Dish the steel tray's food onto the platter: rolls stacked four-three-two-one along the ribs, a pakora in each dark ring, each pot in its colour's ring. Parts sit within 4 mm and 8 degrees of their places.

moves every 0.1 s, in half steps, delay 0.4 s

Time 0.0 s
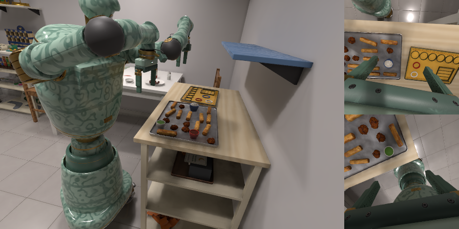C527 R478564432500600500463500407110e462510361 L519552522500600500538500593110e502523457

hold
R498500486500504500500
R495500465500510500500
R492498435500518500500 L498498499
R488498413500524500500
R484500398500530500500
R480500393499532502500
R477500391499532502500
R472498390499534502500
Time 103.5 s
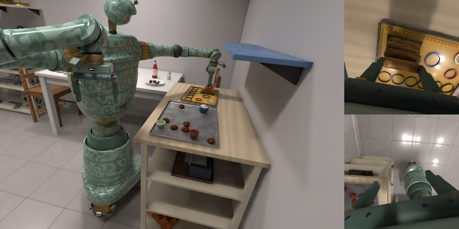C527 R442564386500600499401500490110e377527362 L583594589500600500470500405083e512540595

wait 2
L498478499
L492458494
L468454473501502498500
L441466449500506500460
L425484430500508500460
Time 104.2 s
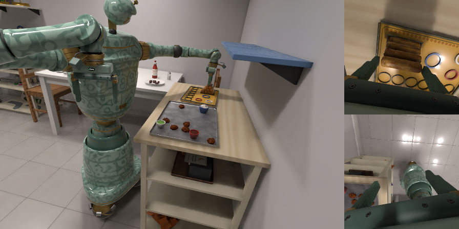C527 R442564386500600499401500490110e377527362 L583592589500600500470500404102e512540595

L419502421500510500466
L421512415499510502500
L425512413499508502500
L429512406499508502500
L433514404499510502500
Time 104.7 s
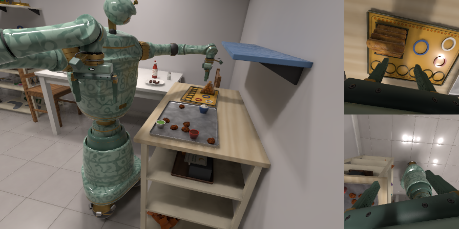C527 R442564386500600500401499490110e377527362 L567587573501600501464501407049e503538604

L437514402499510502500
L439514399499510502500
L442512398499508502500
L442512398499508502500
L443512396499510502500e549510451
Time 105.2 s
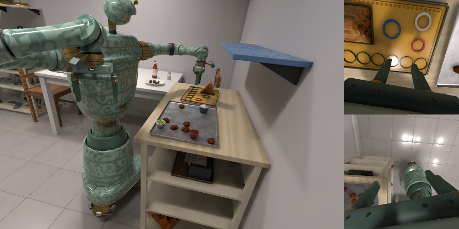C527 R442564386500600499401499490110e377527362 L552590551501600501458501409047e502539604

L445514398499510502500e553510442
L446512396497510500500
L448512397497510500500
L448512397499510502500
L448512397500508500500
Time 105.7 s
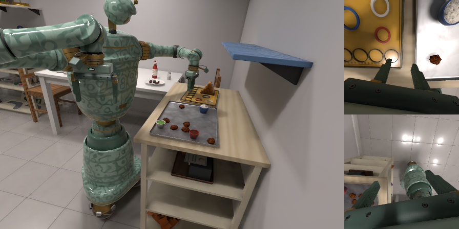C527 R442564386500600499401500490110e377527362 L537593525500600501451501413047e514541593

L449512396500508500500
L450512397497510500500
L453512396497510500500
L453512396500510500500
L453512393500508500500
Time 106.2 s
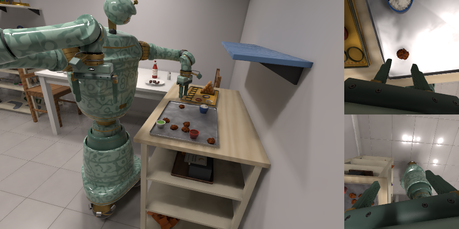C527 R442564386500600499401500490110e377527362 L523597498500600501444501417047e527547570

L454512395498508499500
L458512397497510500500
L460514401497510500500
L469516422
L480516449498504499500
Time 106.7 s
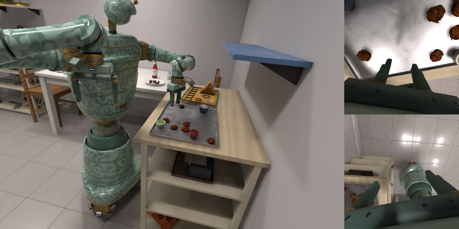C527 R442564386500600499401499490110e377527362 L511600471500600501437501422047e532551539

L490510476
L496504492
hold
hold
hold
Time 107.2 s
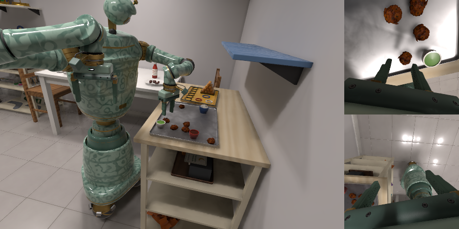C527 R442564386500600499401500490110e377527362 L504604453500600500433500426047e528553521

hold
L500506497
L499516494
L498536496
L498550499500500500497
L499538502
L499518502500500500497
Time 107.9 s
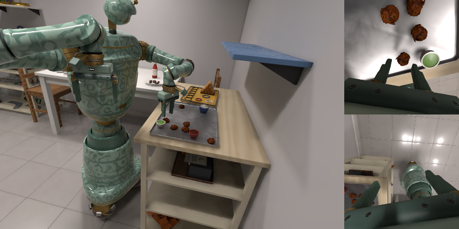C527 R442564386500600500401500490110e377527362 L504607453500600500433500426047e528554520

hold
L500500500500500500497
L500498500
L500498500500500500497
hold
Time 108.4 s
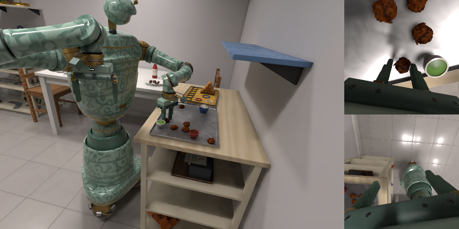C527 R442564386500600500401500490110e377527362 L504613453500600500433500426041e527559521

L499498502500500500497
hold
hold
L500480500
L503460507500502500500
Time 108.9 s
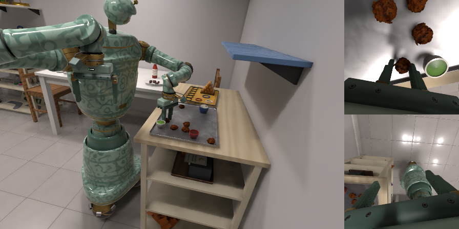C527 R442564386500600500401500490110e377527362 L504613453500600500433500426035e527558521

L514450536500506500500
L524456571500508500500
L534472595500512500500
L535488603500514500500
L537496607500514500500
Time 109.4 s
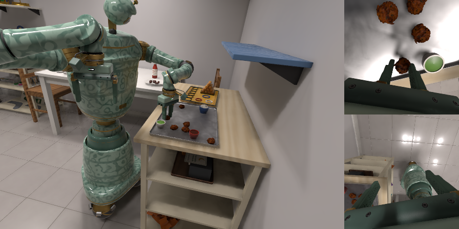C527 R442564386500600500401500490110e377527362 L505607455500600500432500427035e529554523

L537498607502514501500
L539500608502514501500
L539500608502514501500
L538500610502514501500
L536500609500514500500
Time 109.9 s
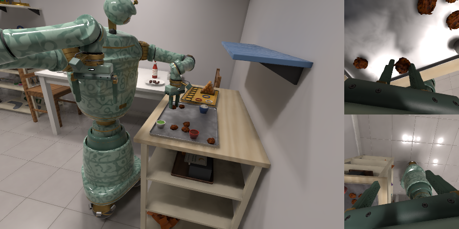C527 R442564386500600500401500490110e377527362 L514603481500600500424500435035e531549551

L537500607500512500500
L537500607502512501500
L537500604502514501500
L538500605501514498500
L537498607501514498500
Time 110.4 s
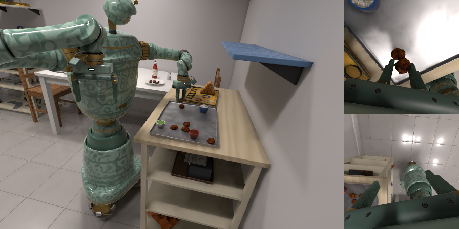C527 R442564386500600500401500490110e377527362 L524603509500600499416500445035e522545581

L537498607500514500500
L537498607502514501500
L537500604500514500500
L537500604500514500500
L538500605501512498500
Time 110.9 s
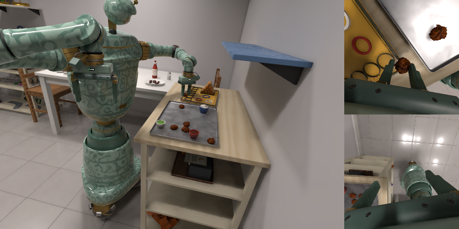C527 R442564386500600500401500490110e377527362 L534603536500600499410500456035e505541602

L537500607503514500500
L538498605500514500500
L538498605500514500500
L537500604501514498500
L537500607501514498500e488502506
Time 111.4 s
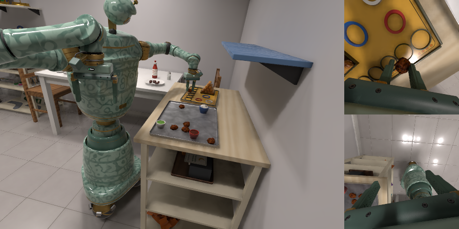C527 R442564386500600500401500490110e377527362 L544603564500600500406500467035e491537611

L537500607500514500500
L538502602500514500500
L535508596501512498500
L525516572503510500500
L517522546
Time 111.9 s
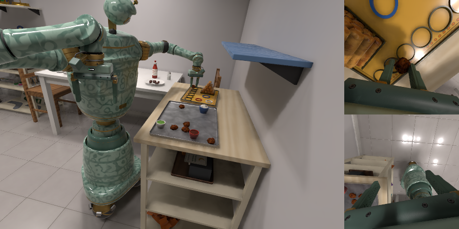C527 R442564386500600500401500490110e377527362 L554603591500600499402499479035e487536613

L508516520
L503506507501502498500
hold
hold
hold
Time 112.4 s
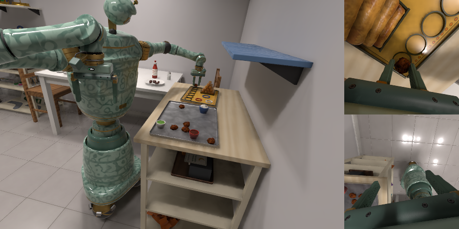C527 R442564386500600500401500490110e377527362 L560607608499600500401499486035e490537612

hold
L500506497
L499512494
L499514494
L498512499500498500500
L499512502
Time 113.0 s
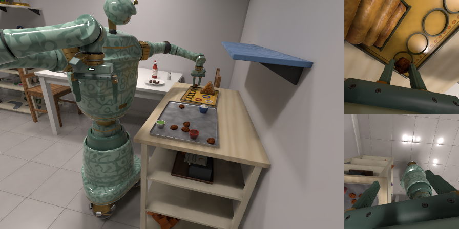C527 R442564386500600499401500490110e377527362 L560608608500600500401500487035e490537612

L500510500500500500510
hold
hold
hold
hold
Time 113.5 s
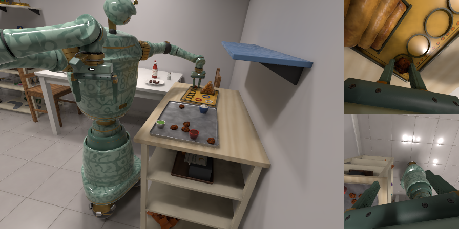C527 R442564386500600499401500490110e377527362 L560611607500600500401500486045e491537611

hold
L497480500
L497460493500498500500
L488452462500488500500
L476458427500478500506
L467474404500472500500e484502508
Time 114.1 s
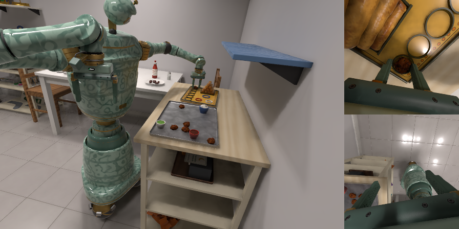C527 R442564386500600499401500490110e377527362 L560610607500600500401500486045e491537612

L464492394500470500500
L466500393499470502500
L465504390499468502500
L463504389499468502500
L463504389500468500500
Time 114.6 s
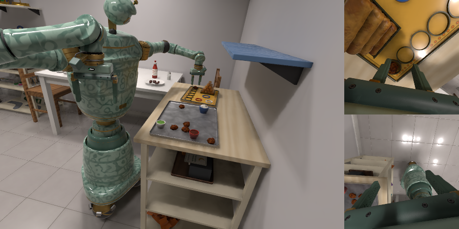C527 R442564386500600499401500490110e377527362 L555602592501600501404501471051e487537613

L464502391500468500500
L465502390498468499500
L465504390497470500500
L464504391499470502500
L464502391500468500500
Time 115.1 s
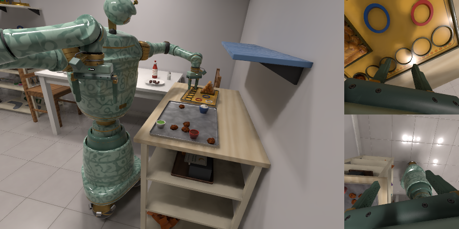C527 R442564386500600499401500490110e377527362 L545603560500600501418501443051e494538610

L465502390500468500500e567514440
L465502390500468500500e568514431
L466502393498468499500e563514427
L463504393498468499500
L467506398500470500500
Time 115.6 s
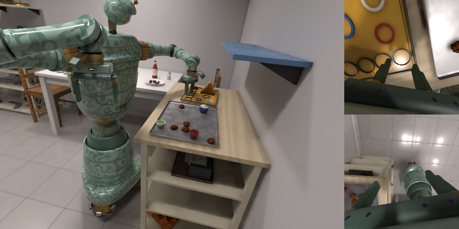C527 R442564386500600499401500490110e377527362 L536604532500600501437500422051e509542598

L473510420499476502500
L484512447497484500500
L491508474
hold
L500500500500500500500
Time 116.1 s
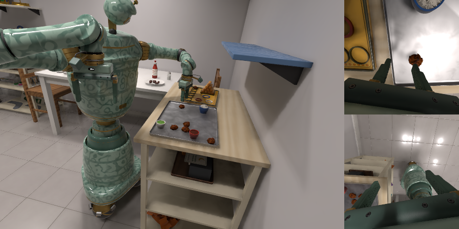C527 R442564386500600499401500490110e377527362 L528605507500600501458501409051e524547577

hold
hold
L498506503
L495514507
L497528505
L499536502500500500497
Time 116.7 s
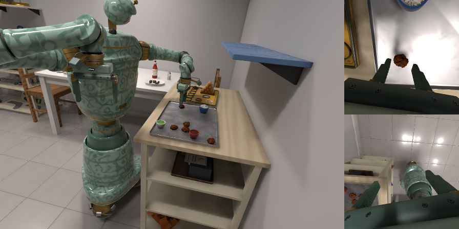C527 R442564386500600500401500490110e377527362 L527607502500600500462500407051e525548574

L499528502
L499512502
L499500502500500500497
L500498500
L500500500500500500497
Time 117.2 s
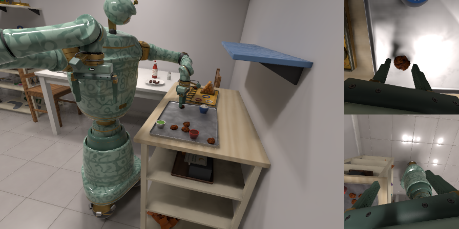C527 R442564386500600500401500490110e377527362 L526613503500600500462500407048e524551575

L500500500
L499498502498500499497
L500498500
hold
L500500500500500500497
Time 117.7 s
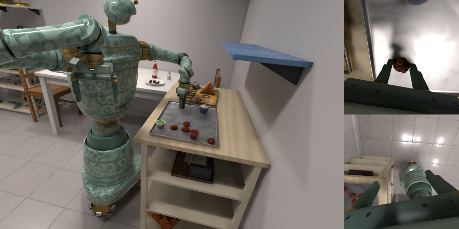C527 R442564386500600500401500490110e377527362 L526614503499600500462500407042e524551575

L499496502
L499480502
L503460507500498500500
L511452537500490500500
L521454571500480500500
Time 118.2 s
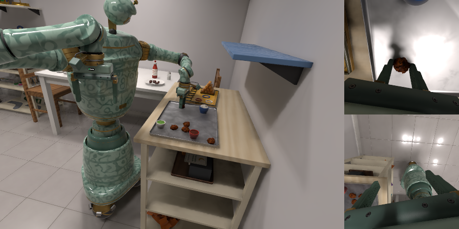C527 R442564386500600500401500490110e377527362 L526613503500600500462500407038e524551575

L528470596502474501500
L532488603502472501500
L534498607500470500500
L535500610500470500500
L533498609501470498500
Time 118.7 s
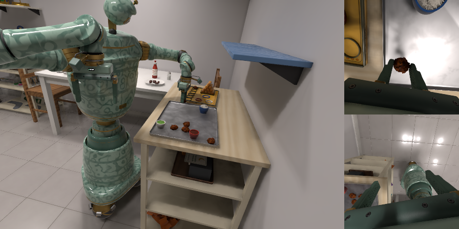C527 R442564386500600500401500490110e377527362 L529604513500600499471499404038e518545587

L533498609503470500500
L533498609502470501500
L534498607500472500500
L533498609501470498500
L534498607501470498500
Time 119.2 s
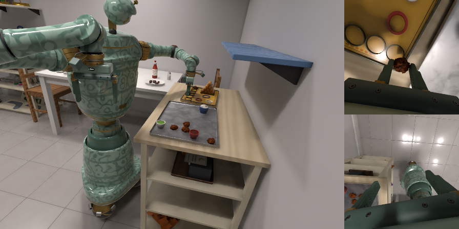C527 R442564386500600500401500490110e377527362 L539603544500600500500500400038e502540605

L533498606500470500500e467494519
L534500607500470500500e474500513
L534504607501472498500
L532508601503474500500
L523516575503480500500
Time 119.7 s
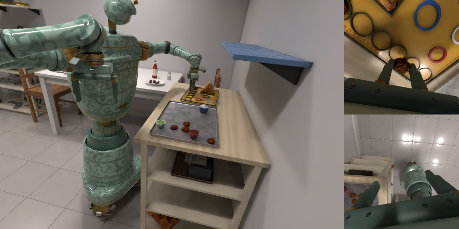C527 R442564386500600500401500490110e377527362 L548603572500600499527500404038e490536612

L514522546502486501500
L507516522
L503504507501498498500
hold
hold
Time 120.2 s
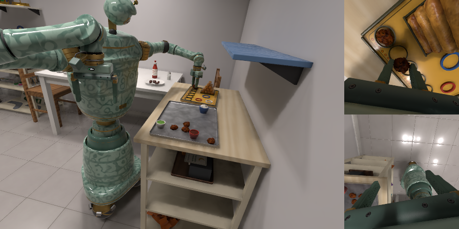C527 R442564386500600500401500490110e377527362 L555606594499600500546500411038e488536613

L498506499
L498514499
L498518499
L498516499
L500512500
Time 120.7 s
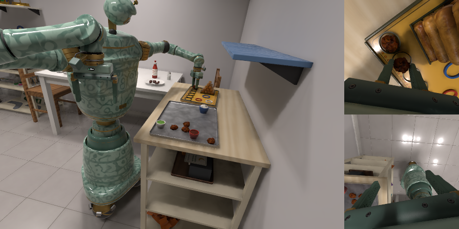C527 R442564386500600499401500490110e377527362 L556607594500600500547500412038e488536613

L500508500500500500510
L500506500
hold
hold
hold
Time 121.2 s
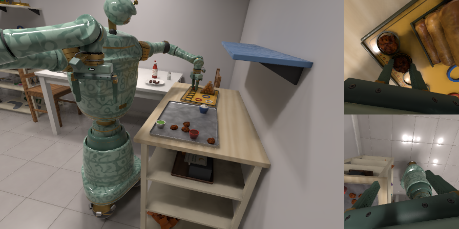C527 R442564386500600499401500490110e377527362 L556611594500600500547500412049e489537613

hold
L498478499
L497460493
L490452466
L481458433
L474472408
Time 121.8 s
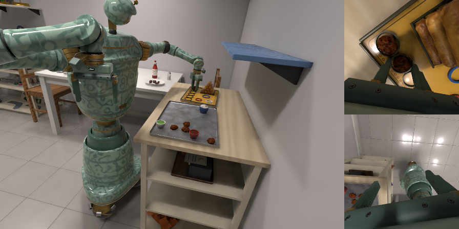C527 R442564386500600499401500490110e377527362 L556610594500600500547500412048e488536613

L472490397
L472500394
L471502392
L471500392
L471500392
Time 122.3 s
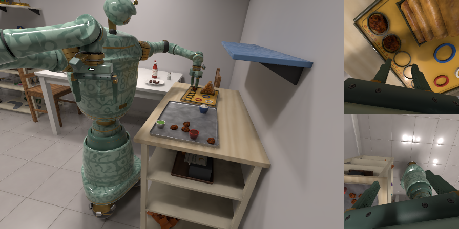C527 R442564386500600499401500490110e377527362 L550602574500600501547500412048e489536612

L473502393
L472502394
L470502393e561512452
L470500393e562512443
L473498393
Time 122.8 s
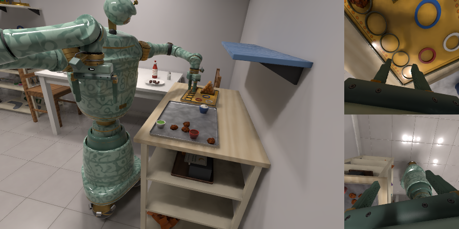C527 R442564386500600499401500490110e377527362 L543602546500600500547500412048e500540606

L470502393
L472502394
L472502394
L470502393
L470502393
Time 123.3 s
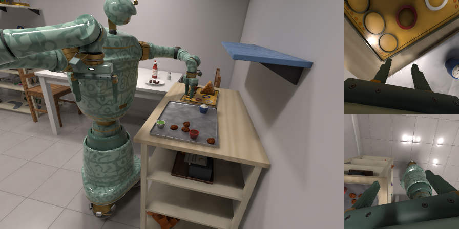C527 R442564386500600499401500490110e377527362 L536603521500600500547500412048e516544590

L471500392
L473500393
L472502394
L472502394
L472500394
